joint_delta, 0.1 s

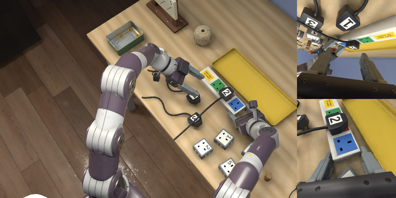R joints -23 72 11 36 -117 -47 -99, 617 205 23, 15 77 -62, 99 -15 6, 64. L joints 40 38 12 84 -120 -64 53, 525 350 116, 50 -60 -63, 76 64 -1, 66. Torso joints 602. Camera 151 -188 1293, 14 45 -88, 85 -51 -12

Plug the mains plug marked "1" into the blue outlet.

R498507496497492503507497 L507634438330379326488500
